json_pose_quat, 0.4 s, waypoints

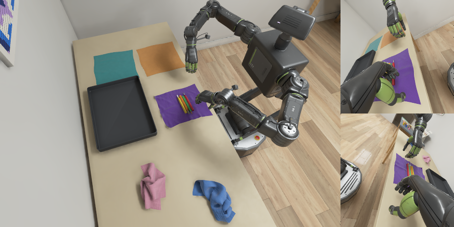R 406 -219 845, -1 0 -100, 26 96 0, 45, tips 15 17 125, 21 77 125, 4 77 125, -13 77 122, -27 79 109. L 445 73 851, 0 -1 -100, -35 94 -1, 49, tips 15 -16 124, 21 -81 125, 4 -80 125, -12 -79 122, -27 -81 109. Base. Camera 861 637 1835, -17 -49 -85, -95 32 0
{"right": {"position": [0.406, -0.219, 0.845], "rotation": [0.007, -0.132, -0.991, 0.000], "gripper": 0.045, "thumb": [0.015, 0.017, 0.125], "index": [0.021, 0.077, 0.125], "middle": [0.004, 0.077, 0.125], "ring": [-0.013, 0.077, 0.122], "little": [-0.027, 0.079, 0.109]}, "left": {"position": [0.445, 0.073, 0.851], "rotation": [0.000, 0.179, -0.984, 0.006], "gripper": 0.049, "thumb": [0.015, -0.016, 0.124], "index": [0.021, -0.081, 0.125], "middle": [0.004, -0.080, 0.125], "ring": [-0.012, -0.079, 0.122], "little": [-0.027, -0.081, 0.109]}, "base": [0.000, 0.000, 0.000]}

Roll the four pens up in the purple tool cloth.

{"right": {"little": [-0.028, 0.079, 0.109]}, "left": {"position": [0.433, 0.078, 0.835], "rotation": [-0.001, 0.048, -0.999, 0.007], "gripper": 0.045, "thumb": [0.015, -0.018, 0.124], "index": [0.021, -0.078, 0.125], "middle": [0.004, -0.079, 0.125], "ring": [-0.012, -0.078, 0.122], "little": [-0.027, -0.080, 0.109]}}
